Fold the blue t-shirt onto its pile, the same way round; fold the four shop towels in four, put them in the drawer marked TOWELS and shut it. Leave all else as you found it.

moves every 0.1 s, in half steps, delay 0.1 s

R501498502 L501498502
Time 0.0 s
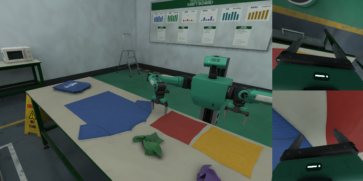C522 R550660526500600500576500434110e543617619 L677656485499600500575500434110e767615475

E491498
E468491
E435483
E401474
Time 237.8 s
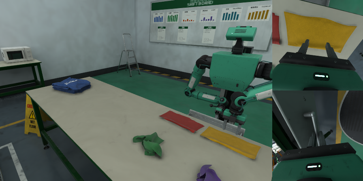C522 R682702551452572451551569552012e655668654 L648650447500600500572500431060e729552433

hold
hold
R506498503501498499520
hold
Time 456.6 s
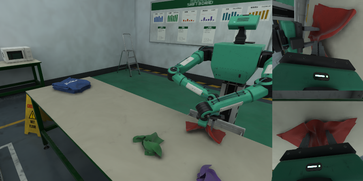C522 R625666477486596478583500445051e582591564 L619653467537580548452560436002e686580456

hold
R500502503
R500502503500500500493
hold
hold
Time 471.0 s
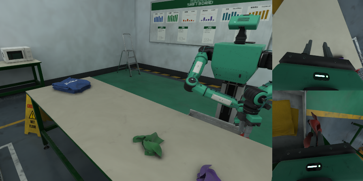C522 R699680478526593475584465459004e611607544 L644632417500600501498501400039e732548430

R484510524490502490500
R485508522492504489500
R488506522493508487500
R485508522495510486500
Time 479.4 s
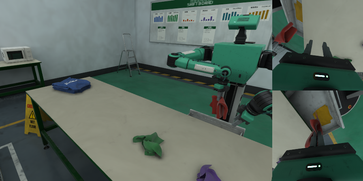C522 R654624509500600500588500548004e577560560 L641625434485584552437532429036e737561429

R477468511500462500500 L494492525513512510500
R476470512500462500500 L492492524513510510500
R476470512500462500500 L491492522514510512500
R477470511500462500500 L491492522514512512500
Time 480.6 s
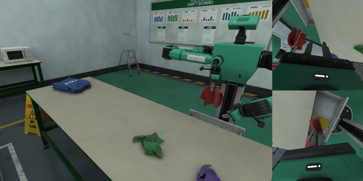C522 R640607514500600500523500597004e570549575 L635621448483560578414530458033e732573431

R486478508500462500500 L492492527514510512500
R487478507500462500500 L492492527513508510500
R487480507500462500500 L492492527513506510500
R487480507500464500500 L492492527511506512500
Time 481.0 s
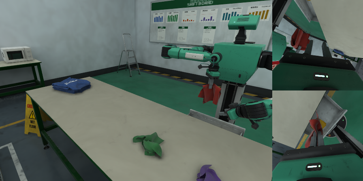C522 R636602515500600500491500600004e568548578 L633620454484550585409526467033e730577432

R487480507499464499500 L491494528513506510500
R487480507499462499500 L491492528514506512500
R487482507500462500500 L491492528514506512500
R487482507500462500500 L491492528513506510500
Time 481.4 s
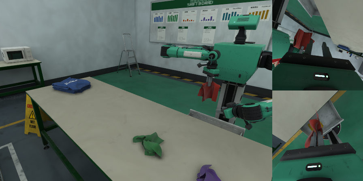C522 R633599516500600500464500593004e567547581 L630618460484540590406521474033e728582434

R489480505500462500500 L491492528513506510500
R489482505500462500500 L491494528514506512500e481534515
R490484504500464500500e498492510 L491494528514506512500e481538518
R490484504500464500500 L491494528513506510497e483536519
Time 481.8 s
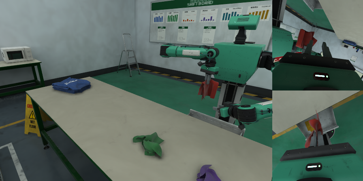C522 R631596517500600500443500582004e567546584 L628618465485531594404517479033e725588436

R491482505500462500500 L491492531511506512500
R490484507500462500500 L491492531511506512500
R491484505500462500500 L491492531513506510500e477530519
R493486504500462500500 L491492531513506510500e477538525
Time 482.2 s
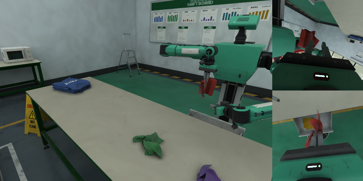C522 R629592518500600500420500560003e566545586 L626616471488521597402510486030e722594440

R493486504500462500500 L491494531514506512500
R493488504499464499500 L491494531514506512500
R494488503499466499500 L491494528513506510500
R496490504499470501500 L492494527511504509500
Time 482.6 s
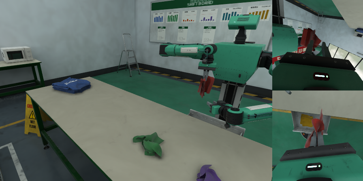C522 R627590518501600500407501537003e565546587 L623615477491510599400503491030e718600444

R497492503499476501500 L497496520508504506500
R500494503500484500500 L497496514504504504500
R501496501500492500500 L498496507503502503500
hold
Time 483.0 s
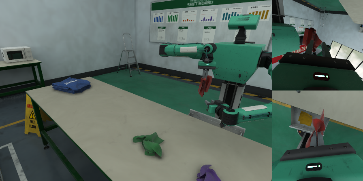C522 R626589518500600500404500528003e565546588 L622615480493507600400500493030e716602446

hold
L503498503
hold
hold
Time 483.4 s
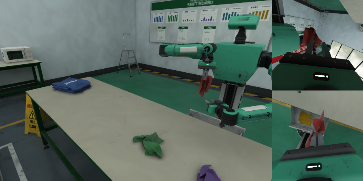C522 R626589518500600500404500528003e565546588 L622615480493507600400500493030e716602446

L503498500
R503498500 L504500499
hold
hold
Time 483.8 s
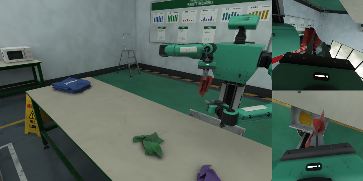C522 R627589518500600500404500528003e565546587 L623615480493507600400500493030e717602446

hold
hold
R503500503500492500500 L501492507496502501500
R503500503500484500500 L500486514493504501500
R501498501500474500500 L500478520490508501500
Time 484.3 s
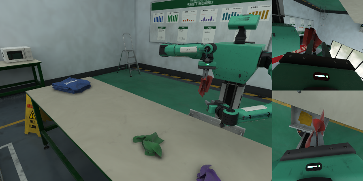C522 R627589518500600500403500524003e565546587 L623614480494508599400500494030e716601446

R501498501500468500500 L499472525489512500500
R501498501500466500500 L499470528487512501500
R501498501500466500500e500502500 L499472528487512501503e475470497
R501498501500464500500 L499472528487512501500
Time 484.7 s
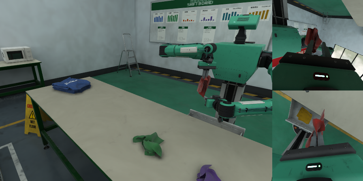C522 R627589518500600500400500498003e565547587 L622608486503518598400499503033e712596445

R503498503500466500500 L499472525486512500500
R503500503500468500500 L499474525487512501500
R503500500500472500500 L499476523490510501500
R503498500500478500500 L501482518492508500500
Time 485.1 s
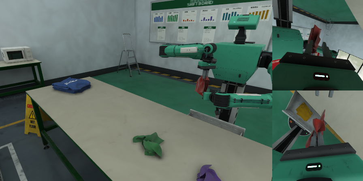C522 R627589518500600500403500474003e565548587 L621603491511526596401500511033e708591445

R501496501500484500500 L501486510494504500500
R501498501500490500500 L501492507497502500500
hold
hold
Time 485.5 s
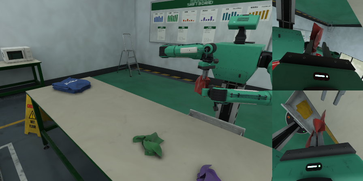C522 R627589518500600500406500467003e565549587 L621602493513529595401500513033e706589445

L503498500
hold
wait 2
L503500509
L500502517500500500497
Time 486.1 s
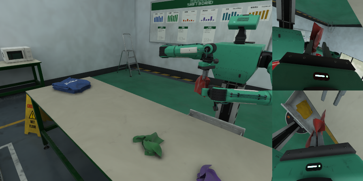C522 R626589518500600500406500467003e565549587 L621602493513529595401500513033e707589445

L501506527
L501508533e496504504
L503510535
L503508535
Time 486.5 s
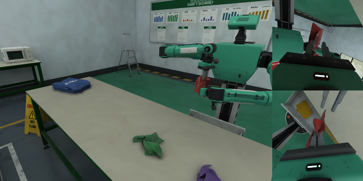C522 R626589518500600500406500467003e565549587 L621604499513529595401500513030e706591445

L505508534
L506506530500500500497
L507504524500500500497
L505504517
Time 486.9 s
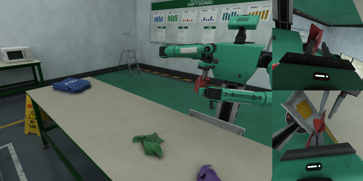C522 R626589518500600500406500467003e565549587 L621605505513529595401500513030e707593446

L504502507499500501497
L503500503
L503498500500500500500
hold
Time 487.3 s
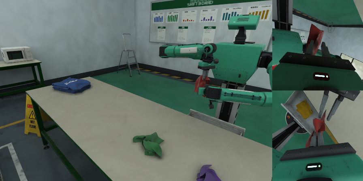C522 R626589518500600500406500467003e565549587 L622606506513529595401500513027e707593446

hold
L503498503
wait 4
L501498501500500500491
hold
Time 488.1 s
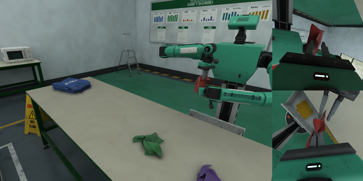C522 R626589518500600500406500467003e565549587 L622606506513529595401500513020e707593446

hold
L503498500
L503498500500500500491
hold
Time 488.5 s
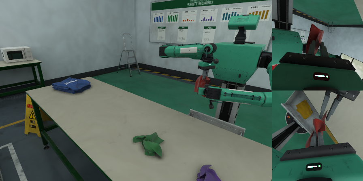C522 R626589518500600500406500467003e565549587 L622606506513529595401501513009e707593446

L501498501500500500497
hold
L504498502499500501507
hold
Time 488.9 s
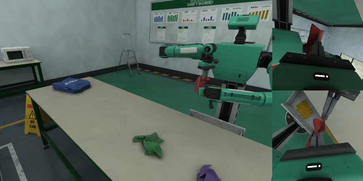C522 R626589518500600500406500467003e565549587 L622606506513530595401500513009e707593446

L503498500500500500497
hold
hold
L501498501500500500507
